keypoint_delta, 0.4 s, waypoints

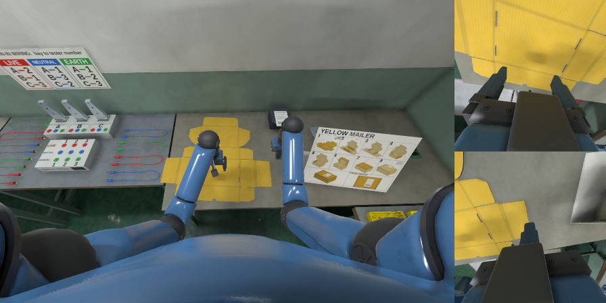R 244 741 423, 0 100 0, 100 0 -3, 0. L -66 742 358, 0 100 0, 100 0 3, 94. Base. Camera 868, 0 86 52, 100 0 0

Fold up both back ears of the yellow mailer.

R452551540 L443526543460499497539499502 B500500500
